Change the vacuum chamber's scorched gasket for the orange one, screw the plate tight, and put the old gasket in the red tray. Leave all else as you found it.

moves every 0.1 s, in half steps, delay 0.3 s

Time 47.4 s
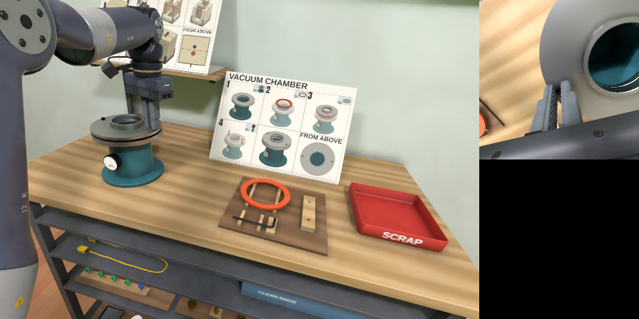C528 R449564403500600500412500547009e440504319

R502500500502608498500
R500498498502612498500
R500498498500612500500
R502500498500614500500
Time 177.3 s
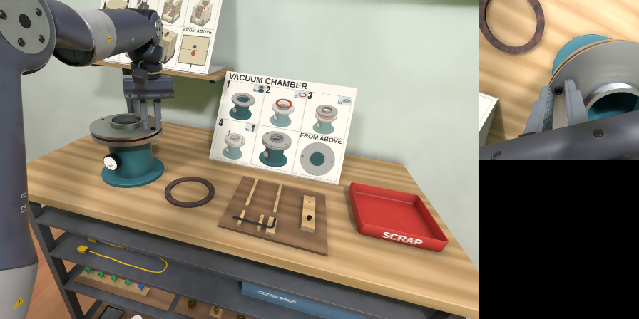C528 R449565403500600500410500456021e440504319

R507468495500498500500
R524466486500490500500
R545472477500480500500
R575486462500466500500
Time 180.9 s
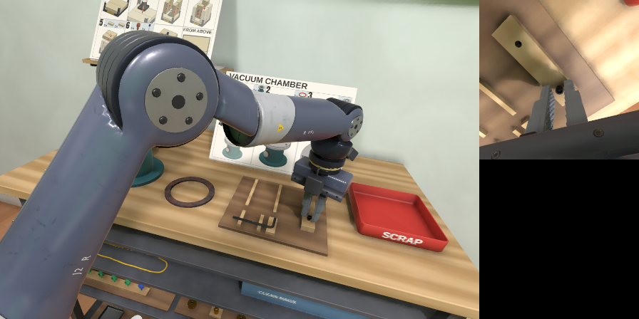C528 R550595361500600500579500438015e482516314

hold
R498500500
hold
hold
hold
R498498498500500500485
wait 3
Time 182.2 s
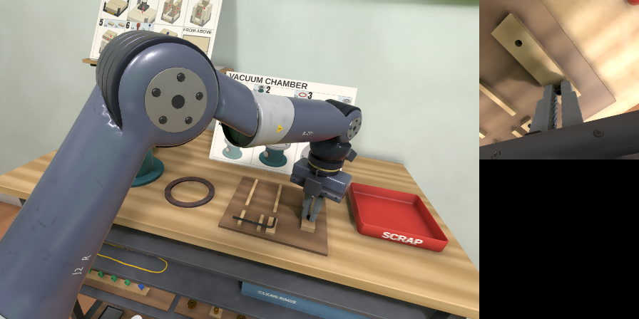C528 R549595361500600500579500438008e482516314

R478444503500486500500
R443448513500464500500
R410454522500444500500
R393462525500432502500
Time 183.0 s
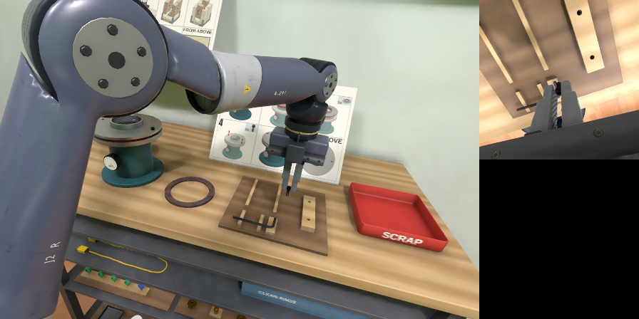C528 R532578366500600500596500473008e469507310

R381466527498426502500
R383466529500424502500
R383466529500424502500
R383466529500426502500
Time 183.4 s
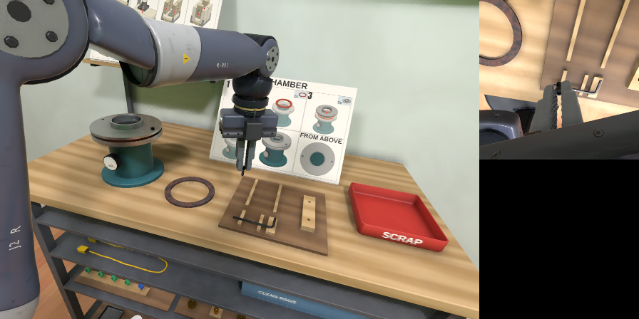C528 R506570372500600500595500530008e455501306

R383468529500424502500
R385468528500424502500
R383470529500426502500
R385476528500428502500
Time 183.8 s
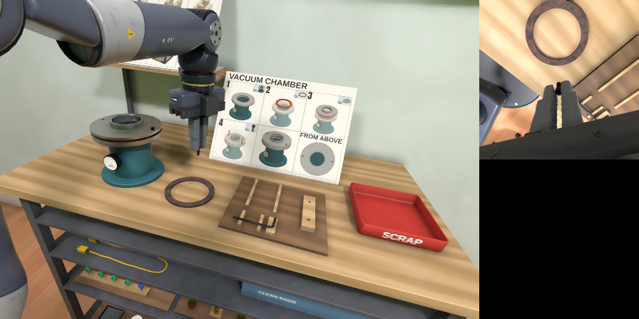C528 R479563379500600500563500578008e445498302

R389484526500430502500
R393490525500432502500
R393494527500432502500
R397498526500434502500
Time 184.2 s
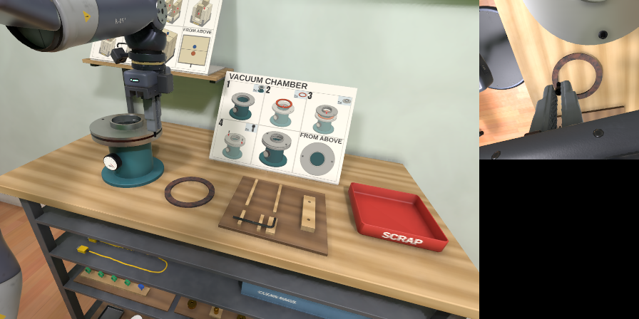C528 R453557385500600500510500599008e439498302

R405500537500434502500
R420500557500432502500
R437500573498434502500
R453500584500438502500
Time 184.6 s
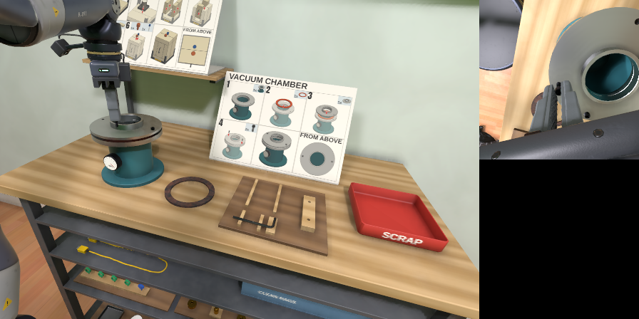C528 R430555391500600500459500591008e434499306

R469506574500452502500
R485514545500472502500
R493514519502486500500
hold
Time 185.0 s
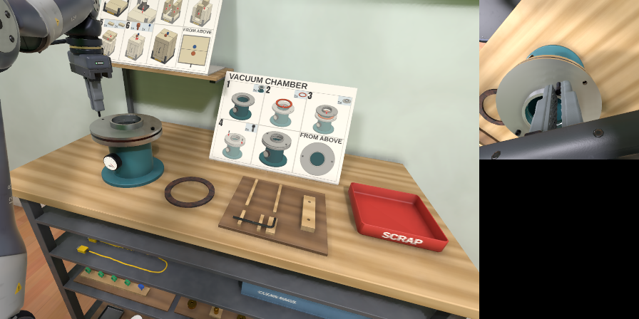C528 R414555406500600499420501560008e428506324

R502500500
hold
hold
hold
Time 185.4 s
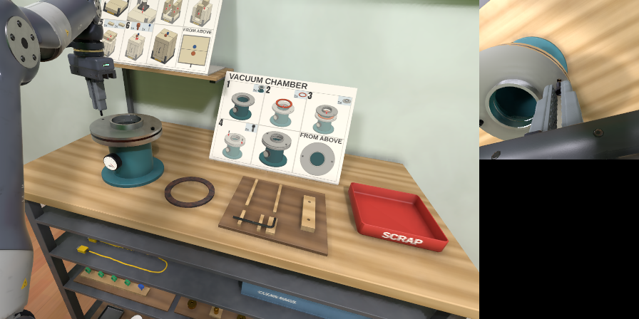C528 R412558413500600500412500548008e427510330

hold
R504498497
hold
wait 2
R499508496500500502500
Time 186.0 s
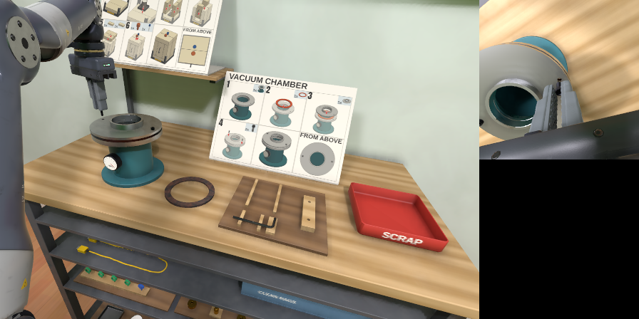C528 R412558413500600500412500548008e427510330

R497516496501500504500
R498516498
R500512498
R502512498
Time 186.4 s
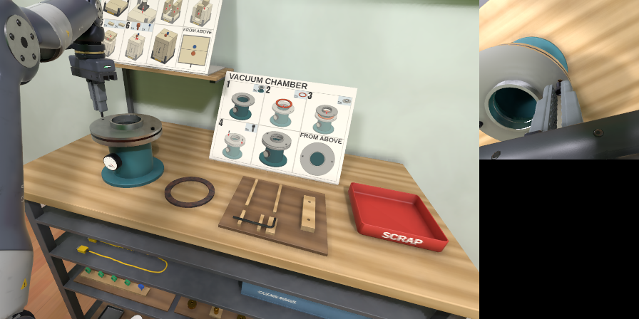C528 R412559413499600500412500548008e427510330

R502512498
R502512498
R502512500
hold
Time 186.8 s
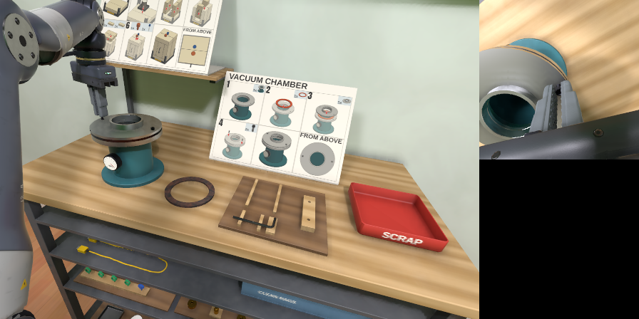C528 R412563413499600500412499548008e427510329

R502506500
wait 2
R502506500500508498500
R502506500500526498500
R500502498498562500500
R502502498498596500500
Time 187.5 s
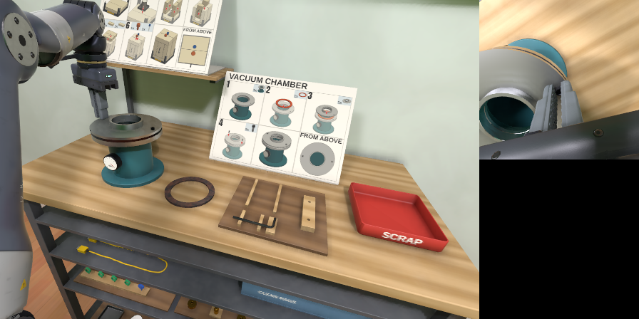C528 R412564413498600500412498548008e427510329

R502502498500610498500
R502502498500614498500
R502502498500616500500
R503502495498616500500
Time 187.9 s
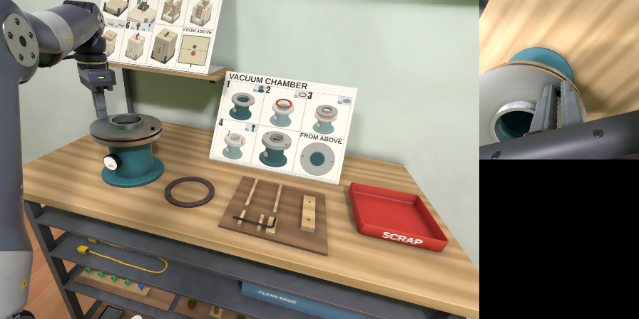C528 R412564413499600500441499581008e427510329

R503502495498616500500
R503502495498614498500
R503502493498616498500
R501502494498616498500
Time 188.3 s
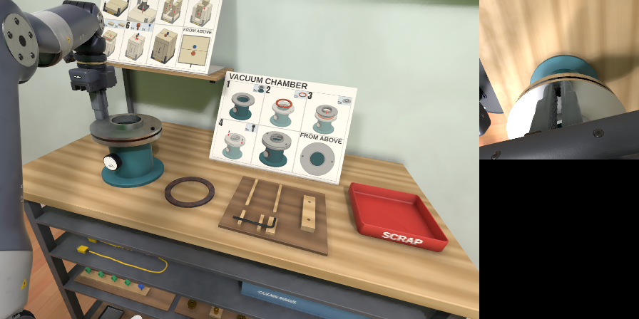C528 R412564413499600501524500597008e427510329

R501502494498616500500
R501502494498614500500
R501502494498616500500
R501502492498616500500
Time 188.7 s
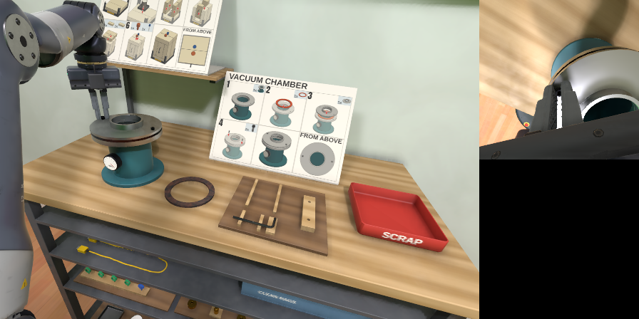C528 R412564414500600501590500544008e427510329

R499502492498616500500
R499502492498614500500
R499502494498614500500
R497502494498616500500
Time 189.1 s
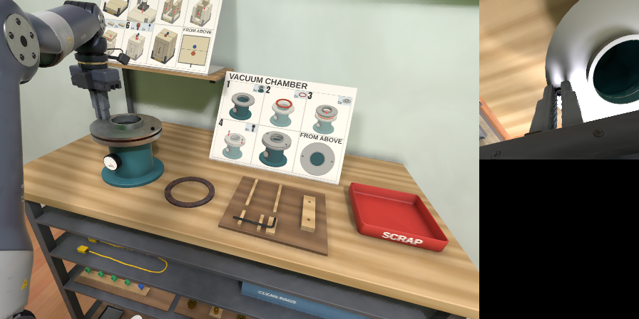C528 R412564414499600501591501459008e427510329

R497502494498616500500
R497502494498614500500
R497502494498614500500
R497502496498616500500
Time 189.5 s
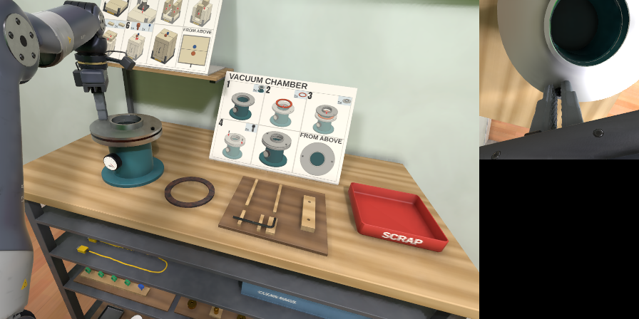C528 R413565413500600501527501404008e427510329

R497502496500616500500
R497502496500606500500
R498502498500566500500
R498502498500524500500
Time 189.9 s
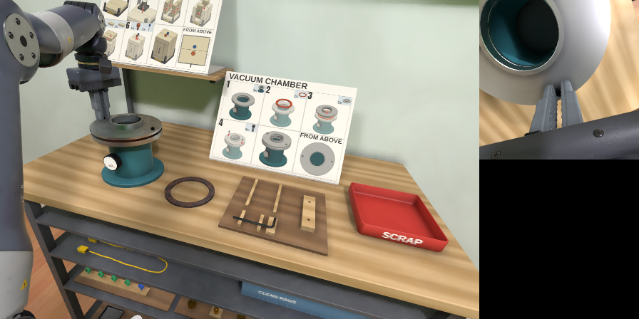C528 R413565413500600500444500417008e427510329

hold
hold
R500498498
hold
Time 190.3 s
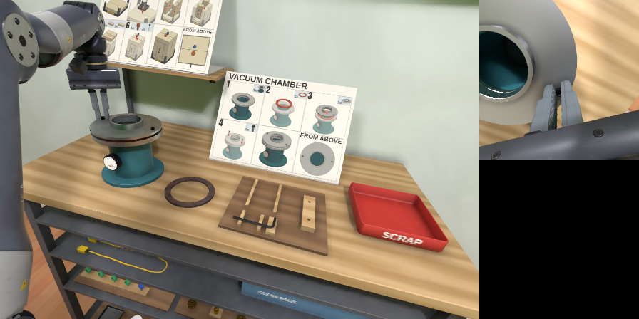C528 R412565413500600500411500455008e427510329

hold
hold
R502498498
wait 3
R500498498500498500515
R500500498500490500505
R500502498498476500500
R500502498498438500500
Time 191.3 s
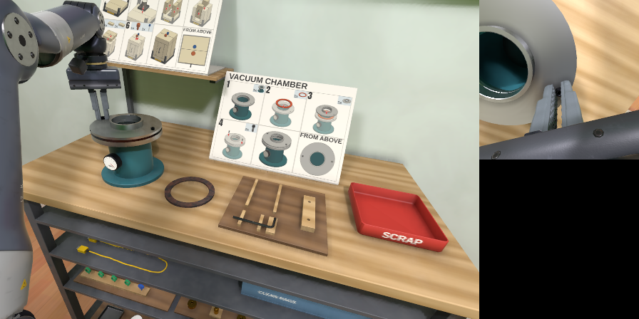C528 R412565413500600500410500455009e427509329

R500500498500402502500
R500498498500388502500
R502498498500386502500
R502500500500384502500
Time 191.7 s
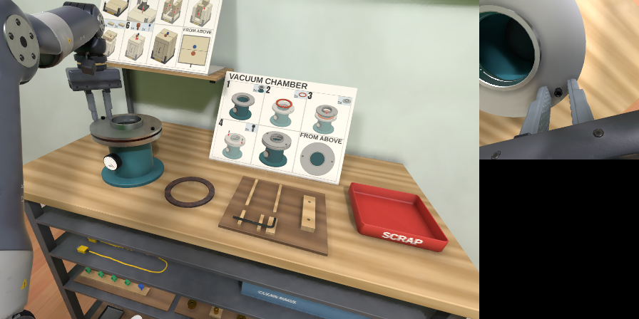C528 R412565413500600499431500427021e427510330

R502498500500384502500
R502498498500384500500
R502500498500384500500
R500498498500382502500
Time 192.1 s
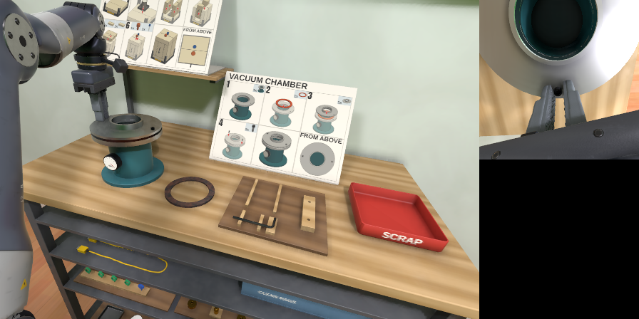C528 R412565413499600500512500401013e427510329

R502498498498384502500
R502498498500386500500
R502500500500384500500
R500498498500384502500
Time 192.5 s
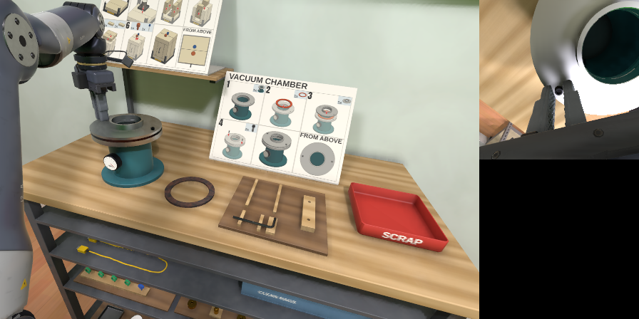C528 R412565413499600500585501447013e427510329

R502498498500386502500
R502498498500384500500
R502500498500384500500
R500500498500384502500
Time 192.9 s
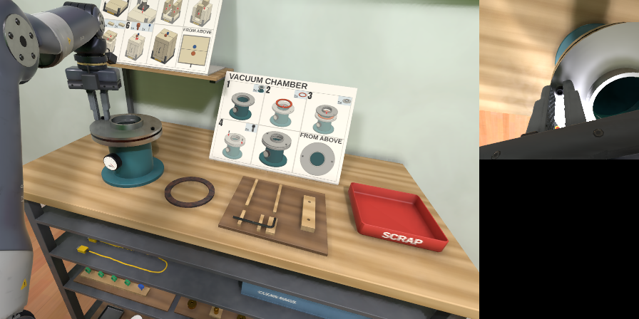C528 R412565413499600500595501532013e427510329

R502498498500384502500
R502498498500384500500
R502498498500384500500
R500500500500384500500
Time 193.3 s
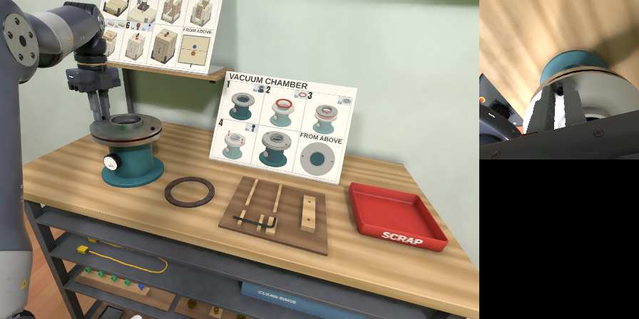C528 R412565413499600500535500593013e427510329

R502500500500384502500
R502498498500384502500
R502498498500392500500
R500498498500432500500
